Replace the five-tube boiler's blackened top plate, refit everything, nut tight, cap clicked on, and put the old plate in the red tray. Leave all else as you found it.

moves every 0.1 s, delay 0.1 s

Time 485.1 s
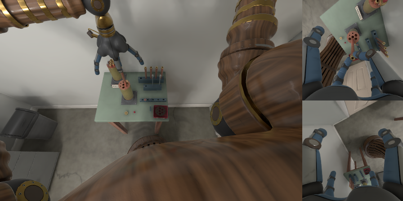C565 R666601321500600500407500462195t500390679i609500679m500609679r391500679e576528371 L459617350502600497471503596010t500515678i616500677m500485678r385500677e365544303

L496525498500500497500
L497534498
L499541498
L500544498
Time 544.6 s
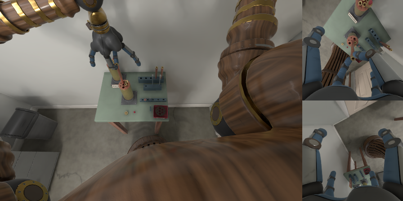C565 R666601321500600500407500462195t500390679i609500679m500609679r391500679e576528371 L455612353500600502497497600010t500514678i615500677m500485678r385500677e363553302

L500502498m501524485
hold
hold
hold
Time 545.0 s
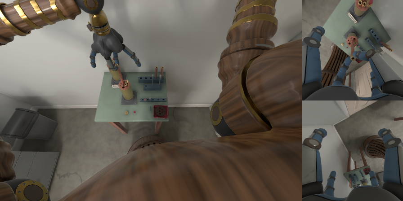C565 R666601321500600500407500462195t500390679i609500679m500609679r391500679e576528371 L455613352500600502497498600010t500514678i615500677m501485678r385500677e363554302

hold
hold
hold
hold
hold
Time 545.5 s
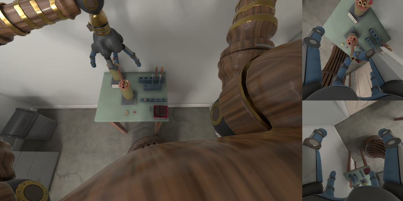C565 R666601321500600500407500462195t500390679i609500679m500609679r391500679e576528371 L455613352500600502497498600010t500514678i615500677m501485678r385500677e363554302

L499499499499500500500
hold
L500499499499500500500t500484490m498524485
hold
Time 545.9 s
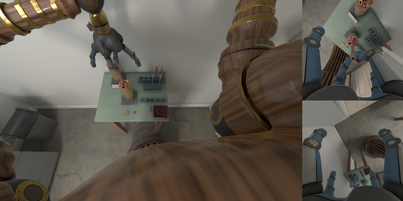C565 R666601321500600500407500462195t500390679i609500679m500609679r391500679e576528371 L455613353500600501497499600010t500514678i615500677m501485678r385500677e363554303

hold
L499498498
hold
hold
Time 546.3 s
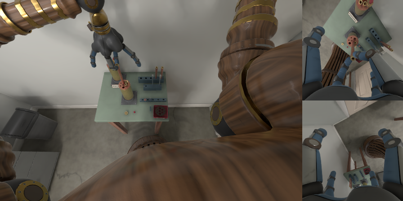C565 R666601321500600500407500462195t500390679i609500679m500609679r391500679e576528371 L455612353500600501497499600010t500514678i615500677m499485678r385500677e363554303

hold
hold
hold
L499500498
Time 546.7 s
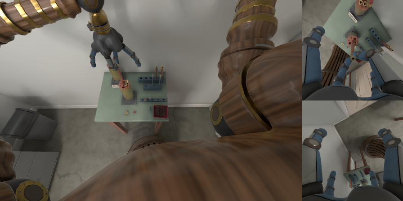C565 R666601321500600500407500462195t500390679i609500679m500609679r391500679e576528371 L455612353500600501497499600010t500514678i615500677m499485678r385500677e363554303

L499501498
L499501498m501524485
L499501497
L499502498
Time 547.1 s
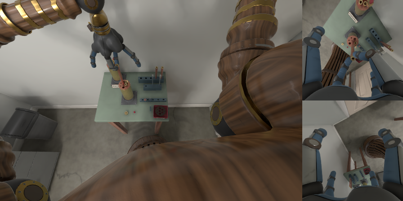C565 R666601321500600500407500462195t500390679i609500679m500609679r391500679e576528371 L455613352500600501497499600010t500514678i615500677m500485678r385500677e363554303

L499503498
L499502498
hold
hold
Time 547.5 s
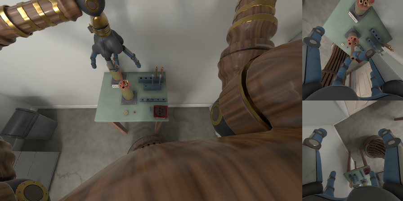C565 R666601321500600500407500462195t500390679i609500679m500609679r391500679e576528371 L454615352500600501497499600010t500514678i615500677m501485678r385500677e363555303

hold
L499503499500500499500
L497510499499500498500
L495518499499500498500
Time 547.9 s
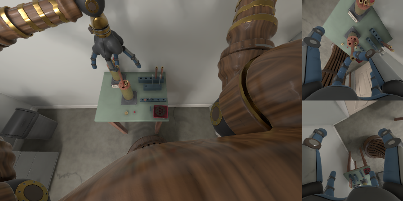C565 R666601321500600500407500462195t500390679i609500679m500609679r391500679e576528371 L454618353501600500497500600010t500514678i615500677m501485678r385500677e362557302

L494526500500500497500
L496534499
L499540498e500529499
L500544498e502529500
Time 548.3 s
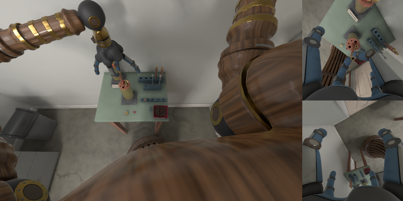C565 R666601321500600500407500462195t500390679i609500679m500609679r391500679e576528371 L453632353504600500497500600010t500514678i615500677m501485678r385500677e361567300

L500544498
L500537498
L500527498
L499517498
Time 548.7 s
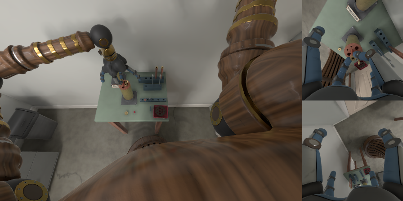C565 R666601321500600500407500462195t500390679i609500679m500609679r391500679e576528371 L453648353504600499497501600010t500514678i615500677m501485678r385500677e361575300

L499510498m498524484
L499507498500500500500
L500505499
L500502499
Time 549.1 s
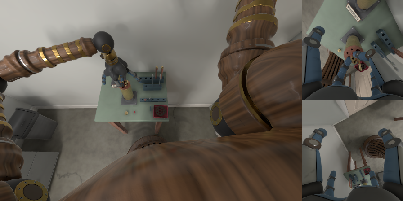C565 R666601321500600500407500462195t500390679i609500679m500609679r391500679e576528371 L453653353503600499498501600010t500514678i615500677m499485678r385500677e361578300

hold
L499499498m501524485
hold
hold
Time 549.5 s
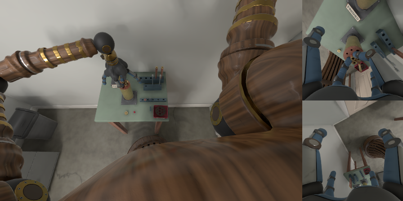C565 R666601321500600500407500462195t500390679i609500679m500609679r391500679e576528371 L453653353503600500498501600010t500514678i615500677m500485678r385500677e361578299

L500501498
L501502497501500501500
hold
hold
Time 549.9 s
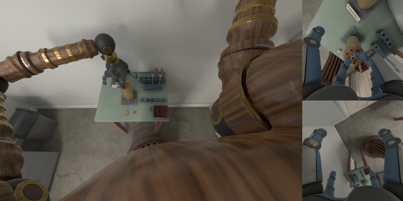C565 R666601321500600500407500462195t500390679i609500679m500609679r391500679e576528371 L453654352502600500498500600010t500514678i615500677m500485678r385500677e361578300

hold
Lt500492495m500513493
Lt500499500m500501500
Lt500501500m500499500
Lt500501500m500499500
L499500499t500502499m500498499
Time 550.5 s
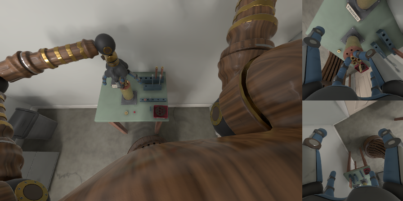C565 R666601321500600500407500462195t500390679i609500679m500609679r391500679e576528371 L453654352502600500498500600014t500516679i615500677m500482679r385500677e361578300

Lt500502499m500498499
Lt500503499m500498499
L500499498t500502500i504500498m500498500r496500498
Lt500502501i516500492r485500492
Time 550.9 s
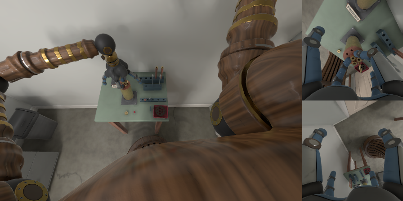C565 R666601321500600500407500462195t500390679i609500679m500609679r391500679e576528371 L453654352502600500498500600019t500519678i617500676m500480678r383500676e361578300

Li521500489r483500491
Lt500501501i520500488m500499501r479500487
Li514500490r483500488
Lt500501500i508500493
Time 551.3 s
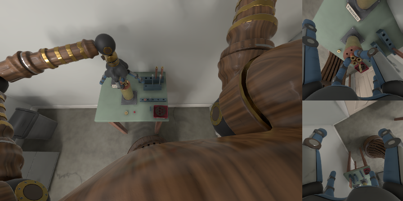C565 R666601321500600500407500462195t500390679i609500679m500609679r391500679e576528371 L454654352502600500498500600022t500520679i639500664m500479679r362500664e361578300

L499496499t500503500i506500495m500498500r492500494
L499491498i505500496
L499482498i505500496
L500470499500499500500i504500496
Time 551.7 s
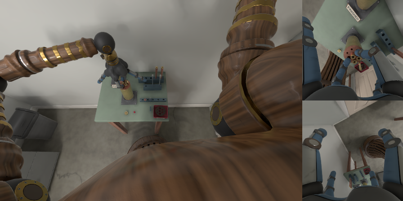C565 R666601321500600500407500462195t500390679i609500679m500609679r391500679e576528371 L453648352502600500497500600026t500523679i644500660m500477679r354500658e361576300

L506465504500497500500
L517469511500494500500
L529482519499494500500
L537496526499494501500e538500531
